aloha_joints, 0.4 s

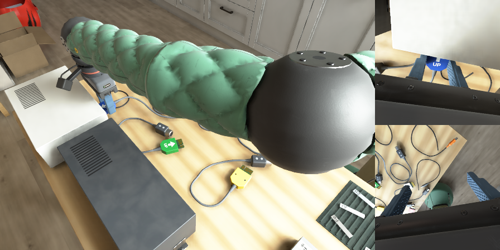R joints 100 38 -87 91 -83 98 -126, 847 -174 275, 0 0 -100, 0 -100 0, 110. L joints 96 22 -109 68 101 -76 88, 975 107 56, 0 0 -100, 71 -71 0, 39. Torso joints 639. Camera 693 594 556, 7 -65 -76, -100 -9 -2
[1.679, 0.391, -1.904, 1.188, 1.770, -1.332, 1.544, 0.35, 1.740, 0.668, -1.526, 1.594, -1.442, 1.713, -2.204, 1.00, 0.639]

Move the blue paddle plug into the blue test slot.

[1.683, 0.394, -1.902, 1.218, 1.762, -1.327, 1.572, 0.27, 1.741, 0.670, -1.525, 1.597, -1.442, 1.713, -2.203, 1.00, 0.639]
